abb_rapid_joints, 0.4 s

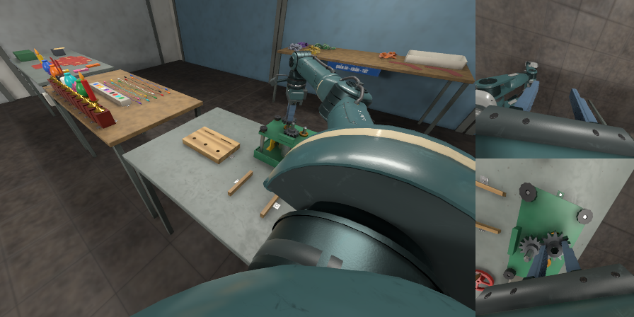R joints 68 76 -53 36 74 -95 -77, 342 -745 1009, -1 0 -100, 56 -83 0, 29. L joints 86 88 -56 124 107 -115 -49, 299 381 1149, 0 1 -100, 100 2 0, 60. Torso joints 444. Base. Head -52 41. Camera 82 -66 1380, 47 -59 -66, -78 -62 0
T_ROB_R: MoveAbsJ [67.7,76.3,-52.6,35.8,73.7,-95.1,-77.0], vmax, fine, tool0;
T_ROB_R: g_MoveTo 28.6;
T_ROB_L: MoveAbsJ [85.9,87.8,-56.5,124.0,106.9,-114.8,-49.1], vmax, fine, tool0;
T_ROB_L: g_MoveTo 60.3;
Set_torso [444.4];
Set_base [0.0,0.0,0.0];
Set_head [-51.6,41.3];

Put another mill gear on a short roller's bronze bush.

T_ROB_R: MoveAbsJ [65.8,76.2,-52.5,35.7,75.0,-93.7,-77.0], vmax, fine, tool0;
T_ROB_R: g_MoveTo 0.0;
T_ROB_L: MoveAbsJ [85.9,87.8,-56.5,124.0,106.9,-114.8,-49.2], vmax, fine, tool0;
Set_base [-0.2,0.1,0.0];
